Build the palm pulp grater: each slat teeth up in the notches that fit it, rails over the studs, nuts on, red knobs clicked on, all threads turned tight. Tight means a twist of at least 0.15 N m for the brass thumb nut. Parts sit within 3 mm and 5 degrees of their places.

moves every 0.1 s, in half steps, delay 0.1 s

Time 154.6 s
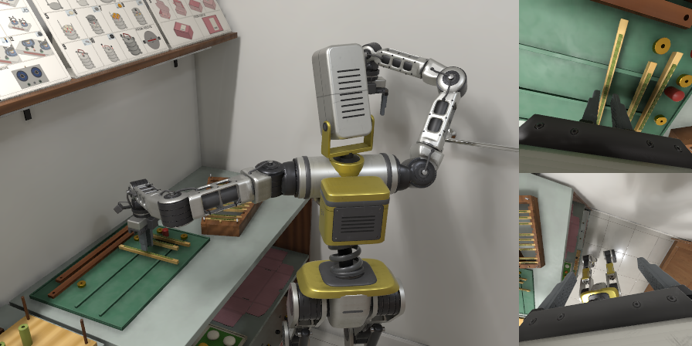C525 R595634660500600500600500508110e649594615 L406727593500600500540500592021e445658534

hold
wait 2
L499506502
L497512501e498506503
L497520501e497508505
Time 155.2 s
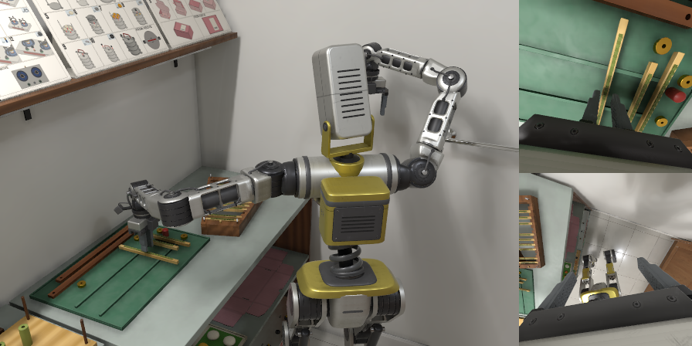C525 R595634660500600500600500508110e649594615 L406728593500600500539500592021e445658534

L499522502e500510504
Re502494501 L500518500e498504503
L500514500
hold
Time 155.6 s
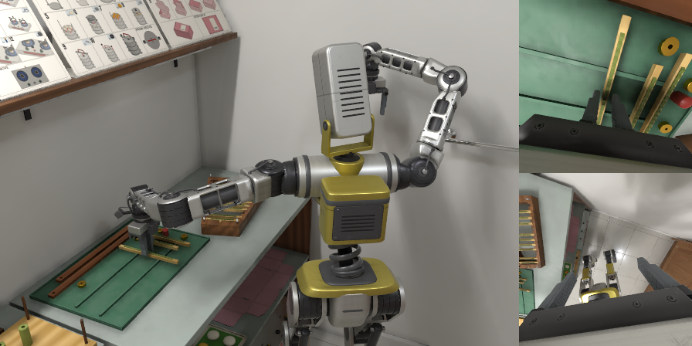C525 R595634660500600500600500508110e650594615 L406733593500600500539500592021e445659535

hold
L500500500500500500479
hold
hold
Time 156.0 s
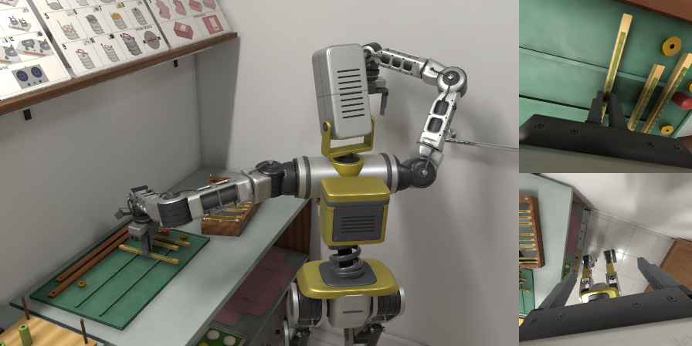C525 R595634660500600500600500508110e649594615 L406733593500600500539500592011e445659535

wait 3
L500490500
L500476500
L500456500
L501440498
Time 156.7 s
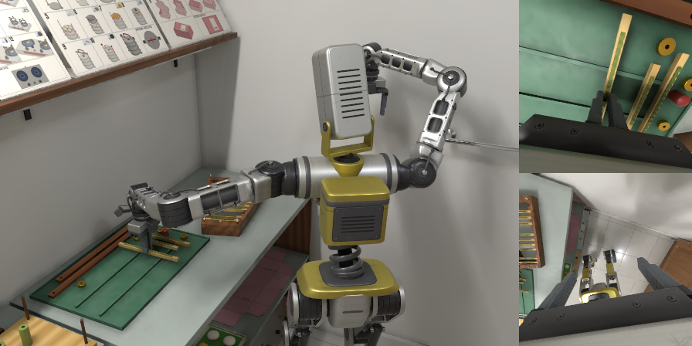C525 R595634660500600500600500508110e649594615 L406729593500600500540500592011e445659535

L501438498
L500448500
L499464502e500500500
L500478500e500502500
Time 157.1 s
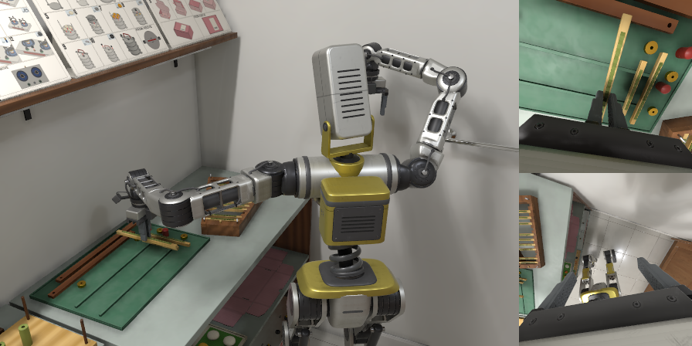C525 R595634660500600500600500508110e649594615 L406716593500600500539500592011e446657533

L500488500e500502500
hold
hold
hold
B499500497
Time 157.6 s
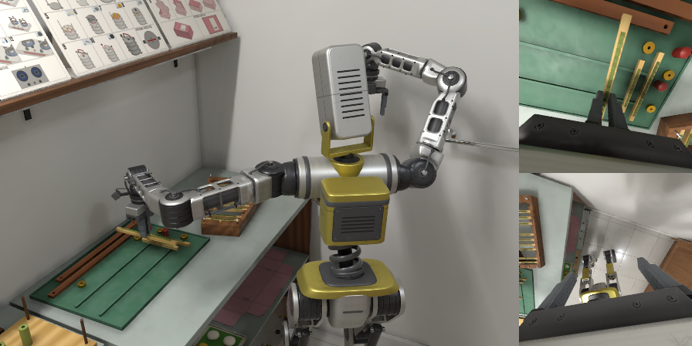C525 R595634660500600500600500508110e649594615 L406715593500600500539500592011e446657533

B499500487
B500500472
L501500503 B501500458
B500500447
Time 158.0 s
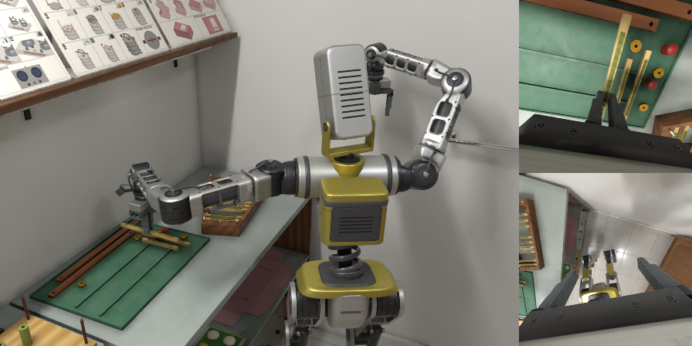C525 R600634658500600500600500502110e651594612 L408715602500600500545500589011e445657538

R503500499 L501500503 B500500438
L502500501500502500500 B500500432
B500500429
B500500429
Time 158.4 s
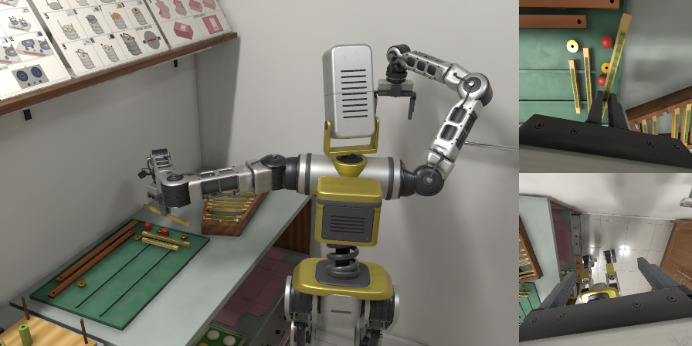C525 R621634648500600500598500480110e661594590 L420715636500600500564500577011e442657568

B500500431
B500500437
B500500447
L498500499 B500500458
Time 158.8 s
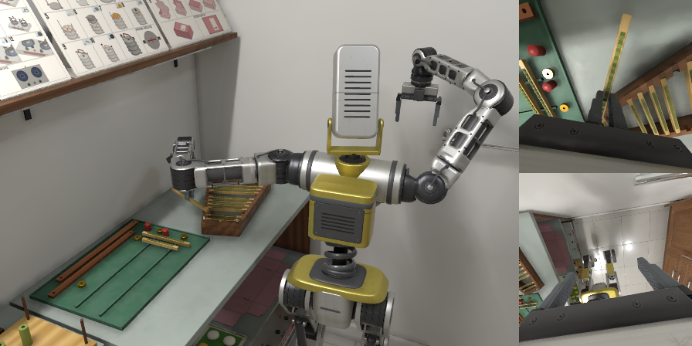C525 R636634636500600500592501462110e664595571 L437715663500600500578500563011e445657591

B500500471
L498500499 B500500485
R499500502 L497500498
hold
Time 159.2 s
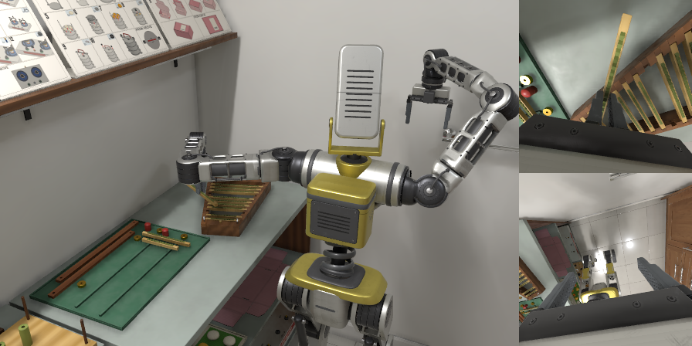C525 R640634632500600500590501456110e664594566 L443715670500600500581500558011e447657598

L498500499500498500500
hold
hold
L507500509500498500500
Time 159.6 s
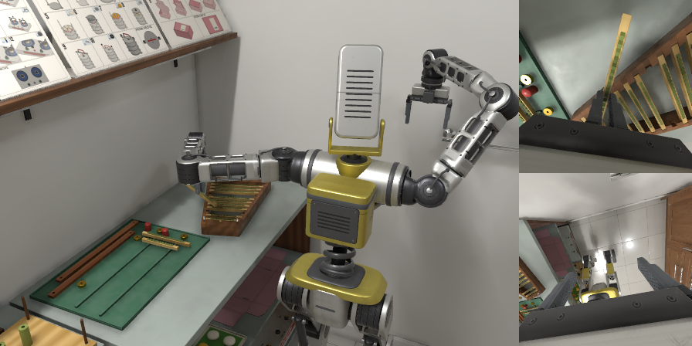C525 R640634632500600500590500457110e664594566 L442715669500600500580500559011e447657598

L514500523500492500500
L528500543500484500500
L541500560500476500500
L552500573500466500500
